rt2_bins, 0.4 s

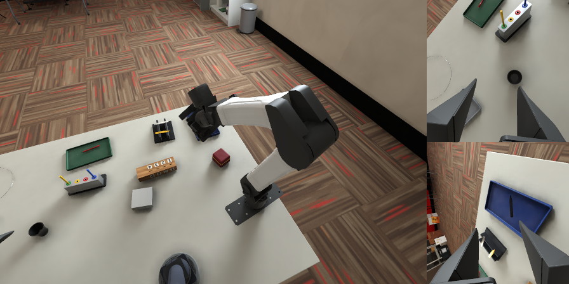R 416 -319 896, 68 -3 -73, -70 -33 -63, 75. L 330 334 914, 43 -35 -83, -88 -36 -31, 75. Camera -96 -41 1440, 53 -34 -78, -53 -85 0

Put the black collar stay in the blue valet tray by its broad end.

1 128 128 128 128 128 128 0 128 128 128 128 128 128 0
